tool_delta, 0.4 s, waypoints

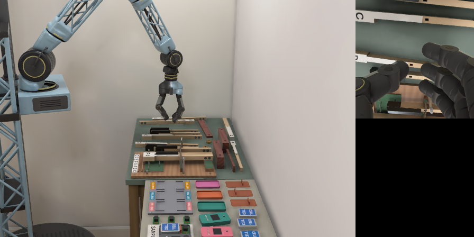R -32 693 2069, -2 100 -1, 100 2 4, 16, tips 0 -20 175, 30 18 178, 0 19 178, -30 18 178. Camera 833, 0 32 95, 100 0 0

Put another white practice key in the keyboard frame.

R586467503497501555501t500501500i500499499m500499499r500500500
